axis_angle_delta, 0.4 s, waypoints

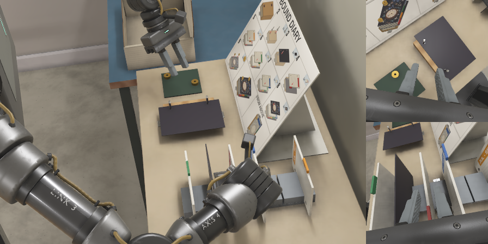R 539 -212 114, 12 72 -68, 99 -16 0, 25. L 517 193 127, 24 -40 -88, -86 -51 0, 32. Base. Camera 279 -1019 1100, 14 71 -69, 96 -27 -9

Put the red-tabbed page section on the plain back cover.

right position: 0.1 0.0 -1.9; rotation: -0.45 -0.60 -0.66 0.1
left position: 0.0 0.0 0.0
base: 0.0 0.0 0.0
